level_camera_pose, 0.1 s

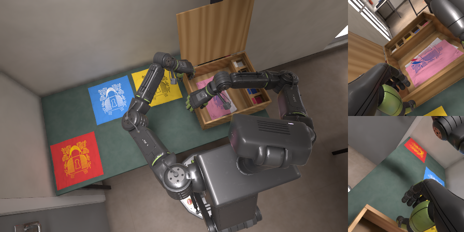R 84 1019 385, 0 100 1, -94 0 -34, 30, tips 15 24 124, 21 69 125, 4 69 125, -12 69 122, -28 72 109. L 29 1018 554, 0 100 -1, -95 0 -30, 30, tips 15 -24 125, 21 -69 126, 4 -69 125, -13 -70 121, -28 -71 109. Base. Camera 1194, -3 95 32, 100 3 0
R521755346500600501406500466030t500500500i500500500m500500500r500500500l500500500 L507755389500600499405500470030t500500500i500500500m500500500r500500500l500500500 B500500500

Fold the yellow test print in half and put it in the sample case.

L507754388500600499405500470030 B506548495
